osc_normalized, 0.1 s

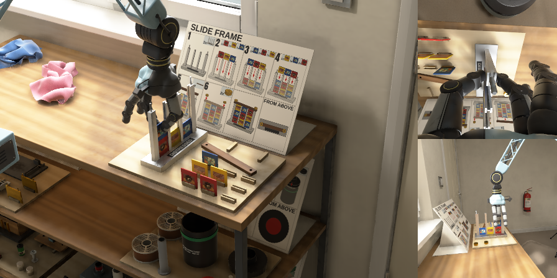R 545 -267 129, 1 5 -100, 10 99 5, 2, tips 0 -14 176, 30 95 176, 0 11 178, -30 94 176. Camera -780 -1180 1075, 73 42 -53, 48 -88 -3

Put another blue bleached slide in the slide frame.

[0.000, 0.000, 0.000, 0.000, 0.000, 0.000, 0.82, 0.000, -0.027, 0.000, 0.000, 0.064, -0.032, 0.000, 0.032, -0.001, 0.000, 0.063, -0.032]
